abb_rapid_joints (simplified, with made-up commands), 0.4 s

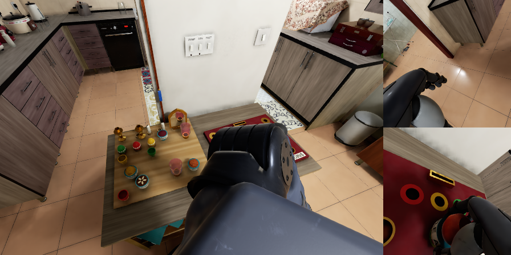R joints -34 12 77 91 40 -56 -9, 36 -699 54, -1 0 -100, 42 -91 0, 51, tips 15 14 124, 21 80 125, 4 81 125, -12 74 122, -28 76 109. L joints 60 92 -67 141 52 -69 69, 400 340 297, 0 0 -100, -98 -20 0, 96, tips 15 12 123, 21 -106 124, 4 -106 125, -13 -107 122, -28 -104 102. Torso joints 815. Base. Head -61 47. Camera 88 -70 726, 33 -60 -73, -88 -48 0
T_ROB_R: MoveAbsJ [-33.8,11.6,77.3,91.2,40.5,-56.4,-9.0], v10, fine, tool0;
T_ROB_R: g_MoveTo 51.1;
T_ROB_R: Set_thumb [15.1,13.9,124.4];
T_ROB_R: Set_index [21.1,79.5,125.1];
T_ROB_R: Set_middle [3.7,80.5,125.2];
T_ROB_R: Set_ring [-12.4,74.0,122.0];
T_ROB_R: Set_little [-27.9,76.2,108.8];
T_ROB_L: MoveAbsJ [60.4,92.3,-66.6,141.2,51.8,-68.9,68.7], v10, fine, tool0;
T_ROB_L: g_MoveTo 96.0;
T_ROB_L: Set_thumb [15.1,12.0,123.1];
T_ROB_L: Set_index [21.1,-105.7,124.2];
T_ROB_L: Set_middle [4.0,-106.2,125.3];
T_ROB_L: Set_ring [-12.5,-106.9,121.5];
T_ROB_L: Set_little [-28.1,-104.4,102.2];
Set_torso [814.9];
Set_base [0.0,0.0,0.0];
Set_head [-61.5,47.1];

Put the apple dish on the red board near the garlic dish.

T_ROB_R: MoveAbsJ [-33.6,11.4,77.0,90.5,40.3,-55.7,-9.3], v20, fine, tool0;
T_ROB_R: g_MoveTo 36.3;
T_ROB_R: Set_thumb [16.3,30.3,121.5];
T_ROB_R: Set_index [20.2,69.7,123.6];
T_ROB_R: Set_middle [4.0,73.9,124.0];
T_ROB_R: Set_ring [-12.4,73.6,122.0];
T_ROB_R: Set_little [-27.8,76.0,108.8];
